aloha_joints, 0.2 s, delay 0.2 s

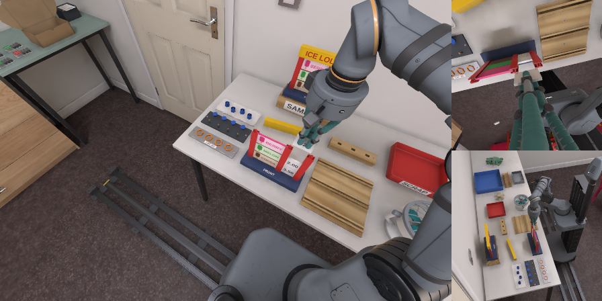R joints 35 -90 14 76 -36 110 -11, 384 182 238, 0 0 -100, 50 -87 0, 12. Torso joints 649. Base. Camera -1 207 670, 46 29 -84, 54 -84 0
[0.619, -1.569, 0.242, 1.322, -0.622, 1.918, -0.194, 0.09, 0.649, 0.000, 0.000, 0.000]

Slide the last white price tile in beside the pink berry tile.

[0.667, -1.612, 0.260, 1.383, -0.570, 1.809, -0.146, 0.06, 0.649, 0.000, 0.000, 0.000]
